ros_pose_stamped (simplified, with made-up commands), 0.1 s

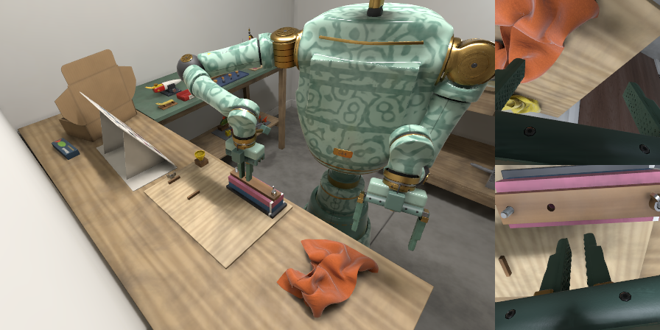R 346 -249 121, 5 -3 -100, 10 99 -2, 16. L 419 156 143, 42 0 -91, 0 100 0, 110. Base. Camera 891 101 677, -66 -41 -62, -48 87 -7
right_pose: {position: {x: 0.3464, y: -0.2495, z: 0.1214}, orientation: {x: 0.052, y: 0.998, z: -0.013, w: 0.027}}
right_gripper: {position: 0.0161}
left_pose: {position: {x: 0.4186, y: 0.1560, z: 0.1435}, orientation: {x: 0.000, y: 0.977, z: 0.002, w: 0.214}}
left_gripper: {position: 0.1100}
base: {forward: 0.0000, left: 0.0000, turn_left: 0.000}

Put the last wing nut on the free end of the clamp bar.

right_pose: {position: {x: 0.3480, y: -0.3071, z: 0.1129}, orientation: {x: 0.095, y: 0.994, z: -0.024, w: 0.042}}
left_pose: {position: {x: 0.4187, y: 0.1563, z: 0.1434}, orientation: {x: 0.000, y: 0.977, z: 0.002, w: 0.214}}
base: {forward: 0.0001, left: 0.0000, turn_left: 0.000}
